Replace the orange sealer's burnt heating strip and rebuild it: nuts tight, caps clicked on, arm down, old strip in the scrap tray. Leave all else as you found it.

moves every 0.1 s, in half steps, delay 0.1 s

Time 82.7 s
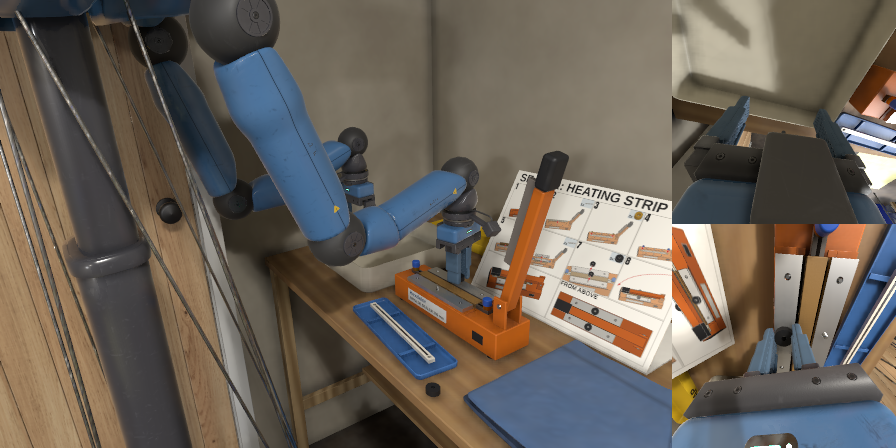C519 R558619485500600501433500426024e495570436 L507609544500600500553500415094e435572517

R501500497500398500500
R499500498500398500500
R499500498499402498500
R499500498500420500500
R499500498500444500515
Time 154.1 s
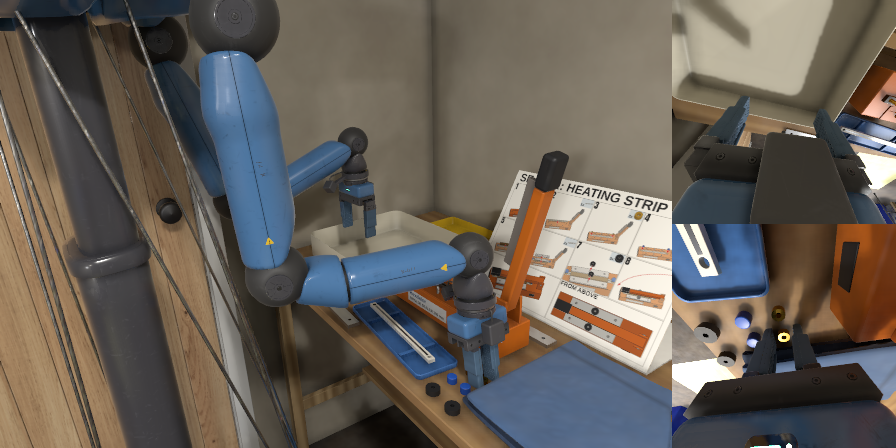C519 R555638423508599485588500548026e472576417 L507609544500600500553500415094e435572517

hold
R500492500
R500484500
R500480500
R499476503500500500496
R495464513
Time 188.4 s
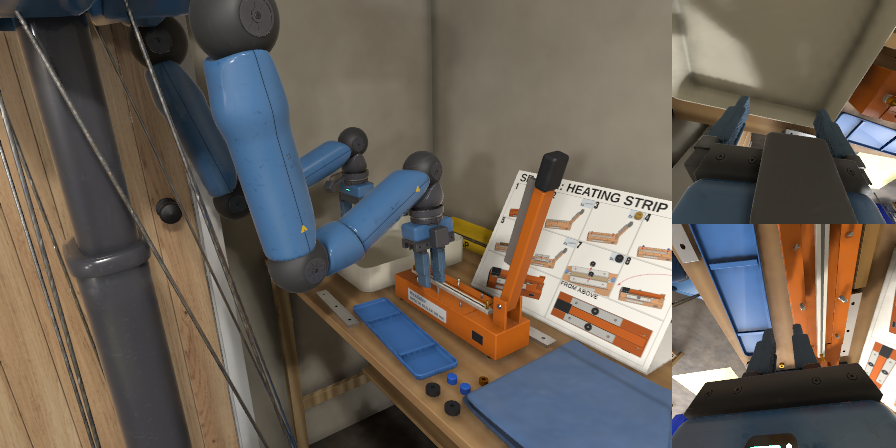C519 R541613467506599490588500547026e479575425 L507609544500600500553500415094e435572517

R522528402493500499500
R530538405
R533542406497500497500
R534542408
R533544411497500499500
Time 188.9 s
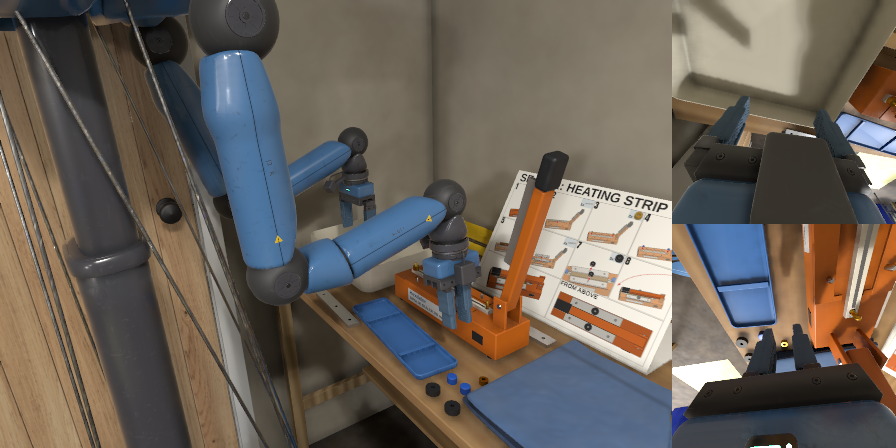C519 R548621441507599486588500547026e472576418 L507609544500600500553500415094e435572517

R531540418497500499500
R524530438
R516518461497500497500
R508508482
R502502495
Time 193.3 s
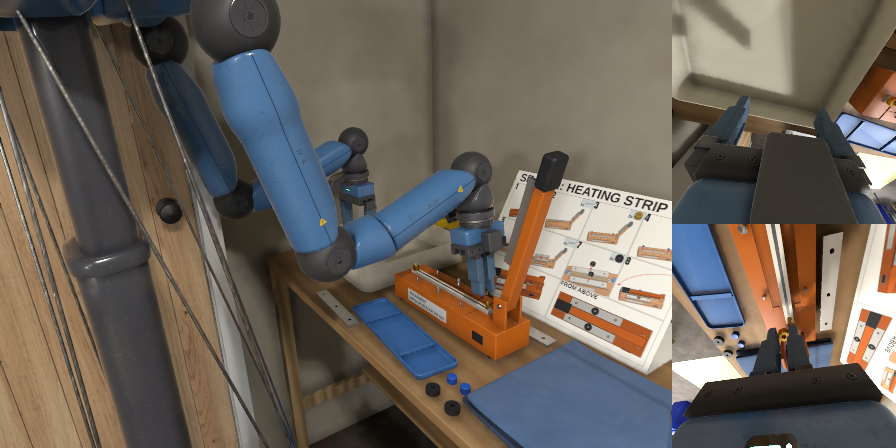C519 R564612456508598484588501548015e490573428 L507609544500600500553500415094e435572517

hold
hold
hold
hold
R500506500
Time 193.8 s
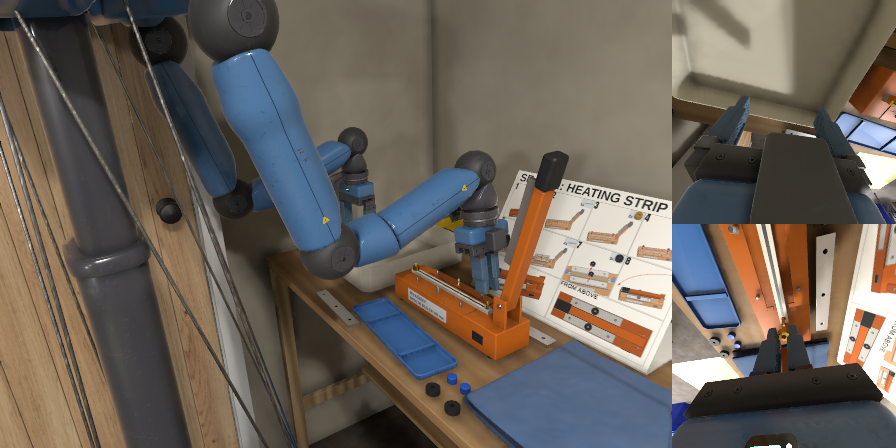C519 R565612457508598485588500548015e492572429 L507609544500600500553500415094e435572517

R500512500
R500516500
R499520498
R499520498
R500518500
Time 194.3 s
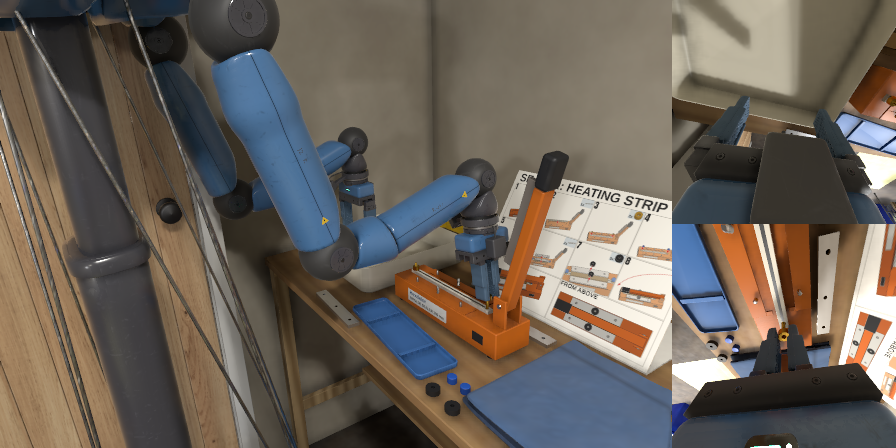C519 R565616457508598485588500548015e492572429 L507609544500600500553500415094e435572517

R501518502
R500518500
R500514500
R500508500
hold
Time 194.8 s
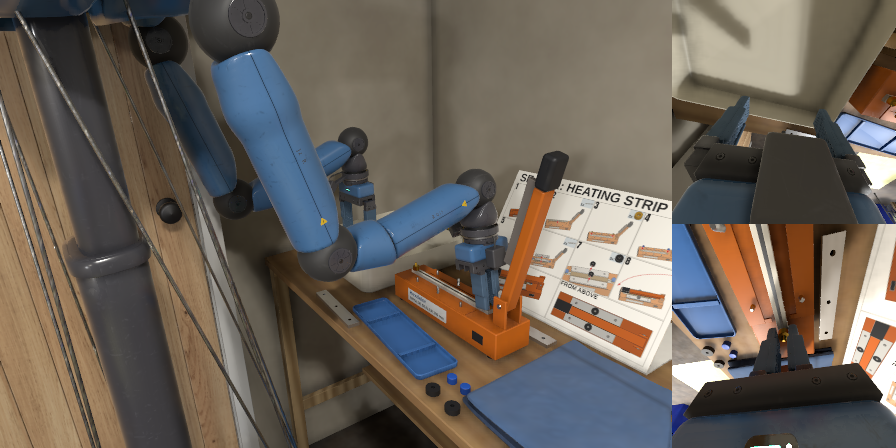C519 R566621457508598485588500548015e491573428 L507609544500600500553500415094e435572517

hold
R500500500500500500515
R500500500500500500511
hold
hold
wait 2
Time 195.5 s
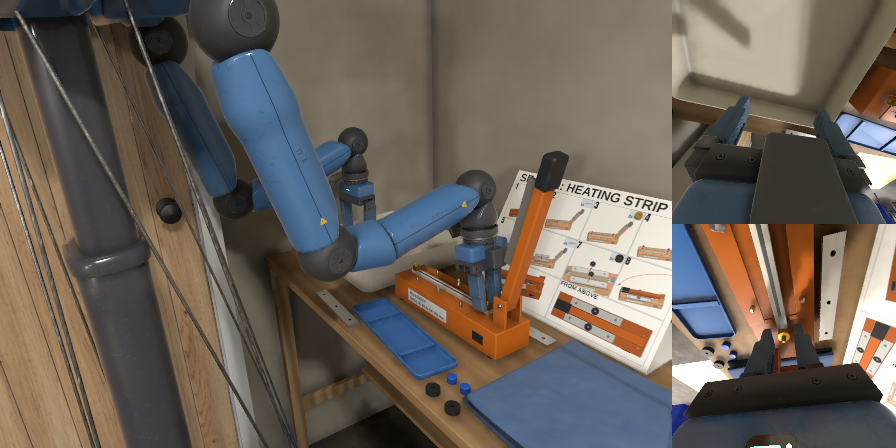C519 R566621457508598485588500548026e491573428 L507609544500600500553500415094e435572517

R500496500
R500488500
R500482500
R499480498
R491476495500500500503
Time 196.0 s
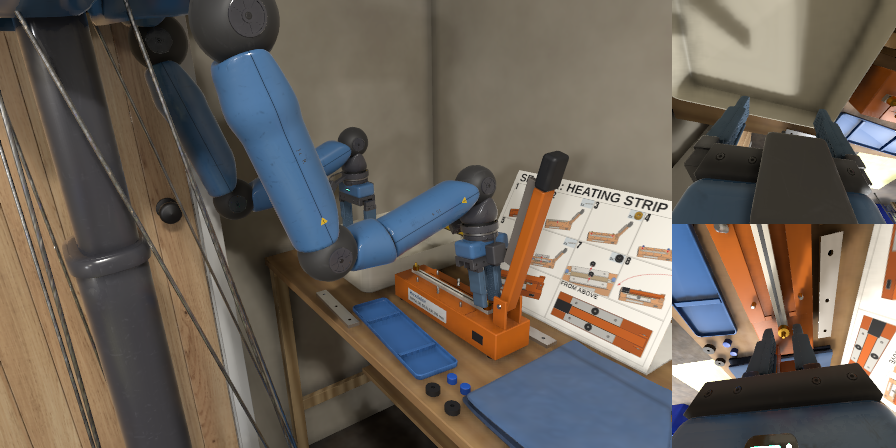C519 R566618457508598485588500548026e491572428 L507609544500600500553500415094e435572517

R479470491
R460476477
R443490461
R442506442
R453522427
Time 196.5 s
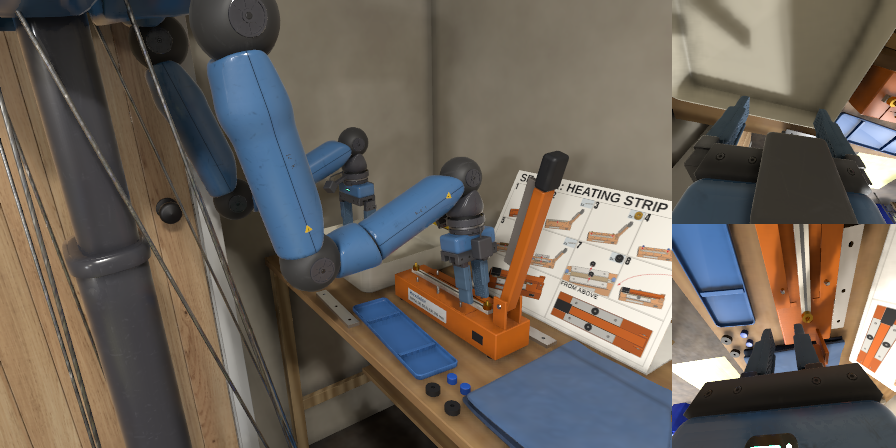C519 R556613450508598485588500548029e484574424 L507609544500600500553500415094e435572517

R465536419
R474546416
R479550418
R481550421
R483542433
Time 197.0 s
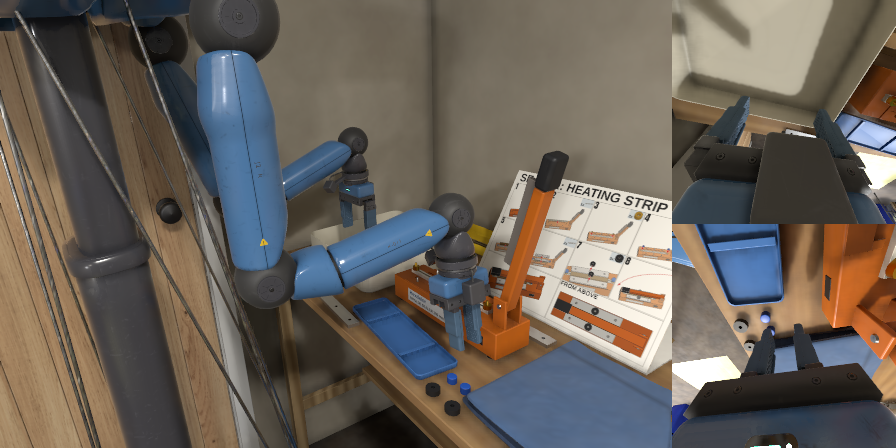C519 R548624428508599485588500548029e468576416 L507609544500600500553500415094e435572517

R487528453
R494514474
R498504490
hold
R500500500
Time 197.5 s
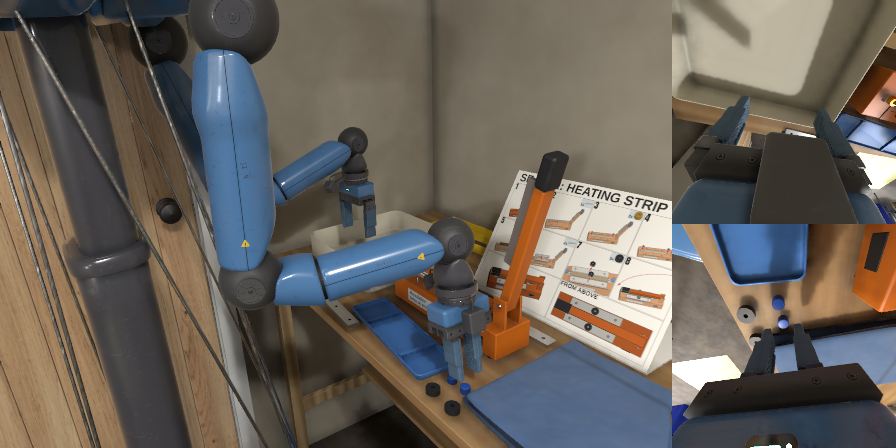C519 R545630419508599485588500548029e462576415 L507609544500600500553500415094e435572517

hold
hold
R500510500
R500520500
R500530500
R500536500
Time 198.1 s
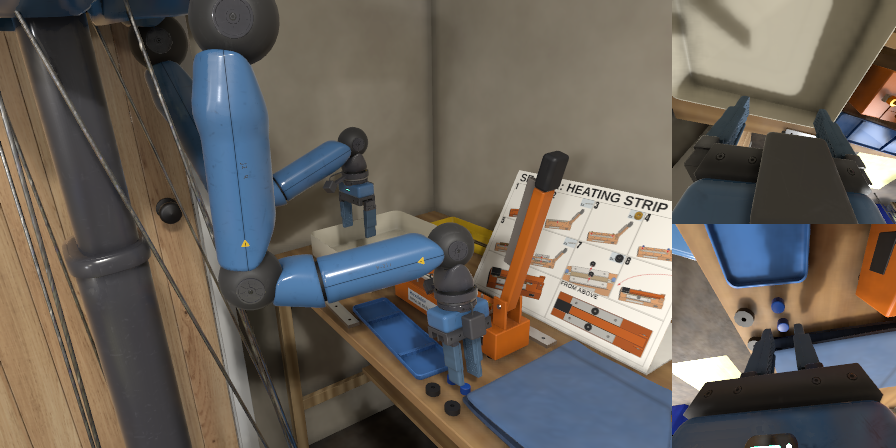C519 R545633419508598485588500548029e462576415 L507609544500600500553500415094e435572517

R500528500
R500516500
hold
hold
R500500500500500500471
hold
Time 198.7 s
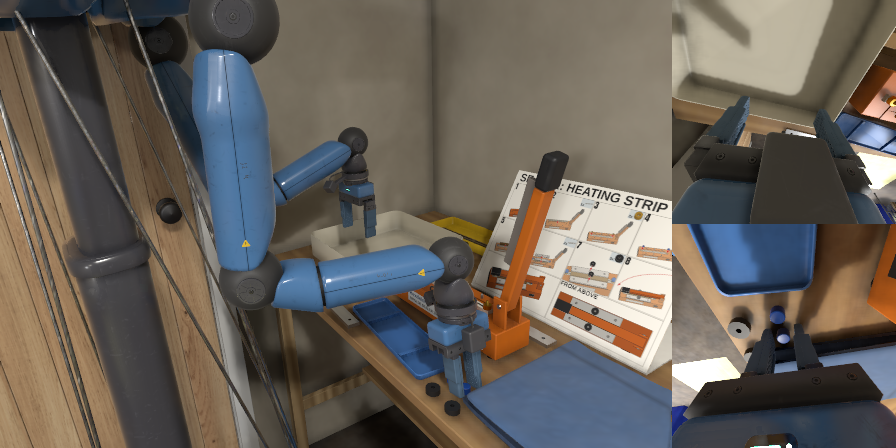C519 R545638419508598485588500548029e462576415 L507609544500600500553500415094e435572517

hold
hold
hold
hold
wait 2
R500494500
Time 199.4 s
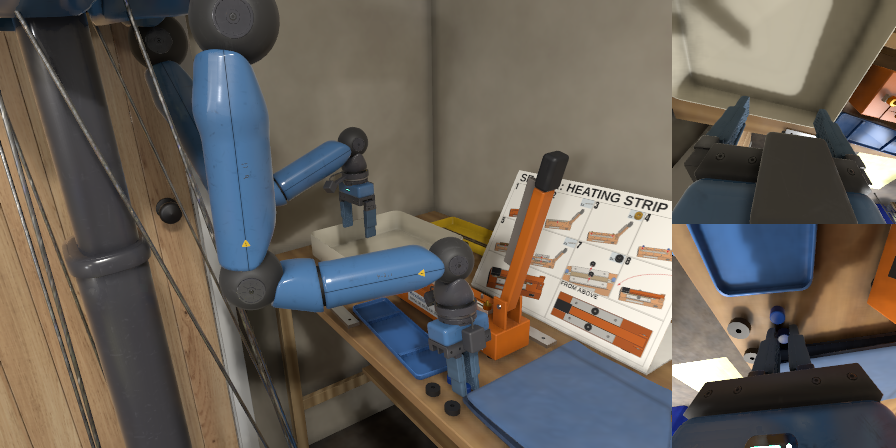C519 R545638419508598485588500548017e462576415 L507609544500600500553500415094e435572517

R500488500
R498482501
R499476503
R501464513
R504452526
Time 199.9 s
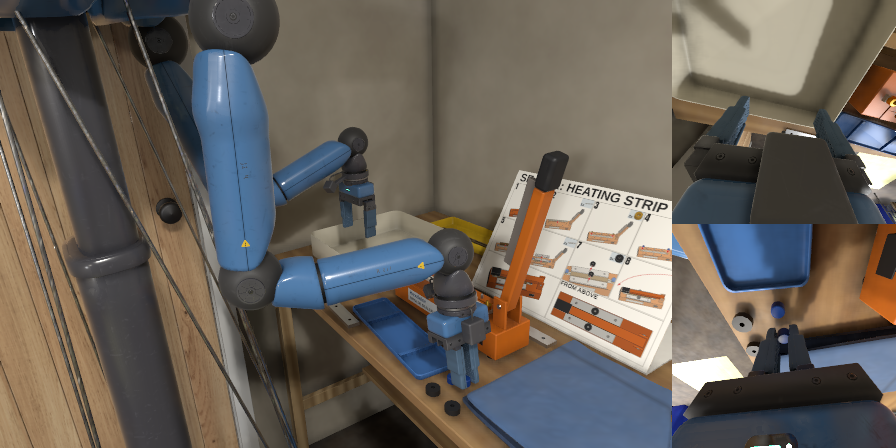C519 R545634420508598485588500548017e462576415 L507609544500600500553500415094e435572517

R508444551
R510442572
R513444583
R517446588
R528452588
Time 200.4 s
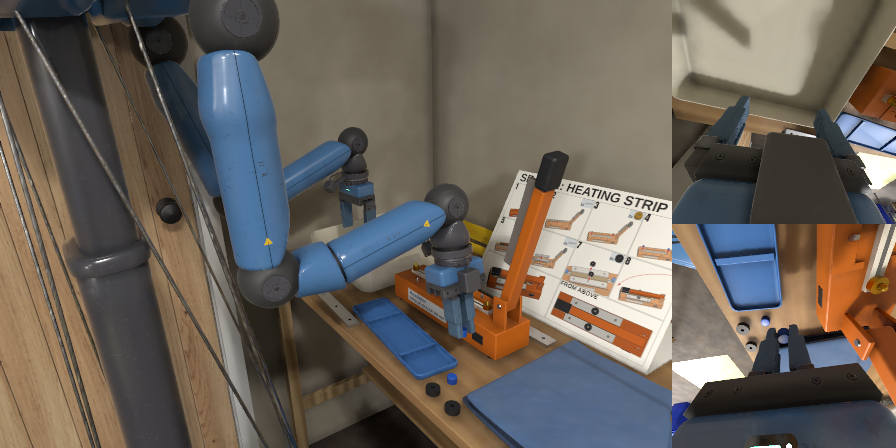C519 R548618437508598484588500548017e469576416 L507609544500600500553500415094e435572517

R540458581
R558470567
R568480554
R559488534
R540494518
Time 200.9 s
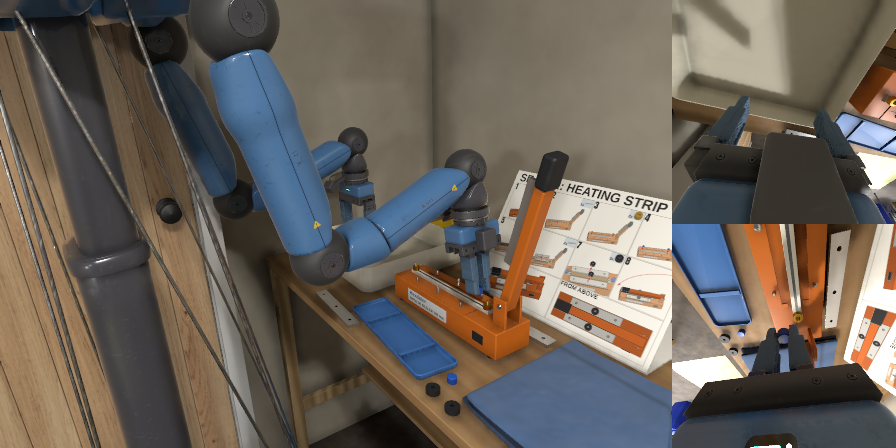C519 R562610455508598484588501548017e488573427 L507609544500600500553500415094e435572517

R520498507
hold
hold
hold
hold
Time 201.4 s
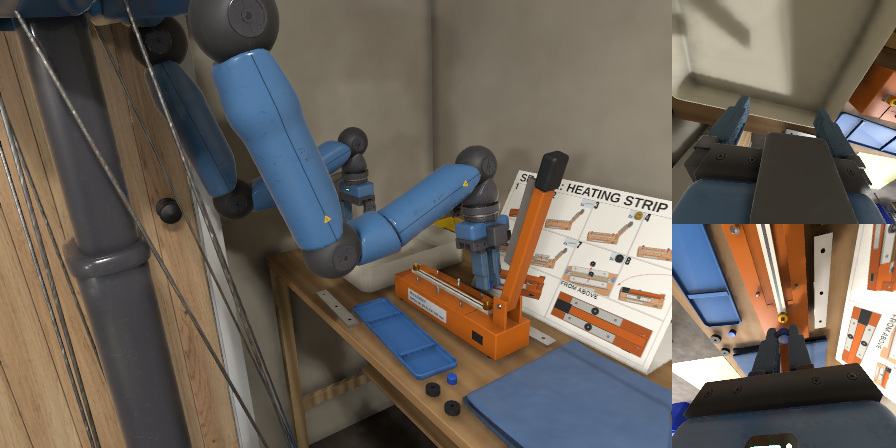C519 R566609457508598485588500548017e493572429 L507609544500600500553500415094e435572517

R500506500
R500516500
R497526499
R497530499
R499528498
